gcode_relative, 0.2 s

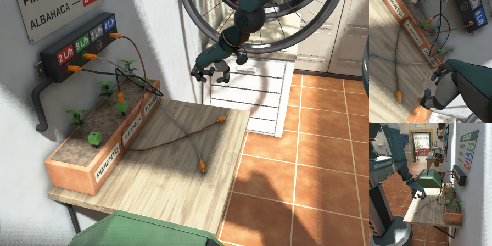R 513 -116 135, -5 -26 -96, 99 11 -8, 16, tips 17 25 107, 17 69 108, 6 44 74. Base. Camera 218 724 619, 34 -74 -58, -91 -41 -2

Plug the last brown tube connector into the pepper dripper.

G91 G1 X-13.4 Y-7.7 Z-39.7 A2.8 B-1.8 C-6.1 S16.6
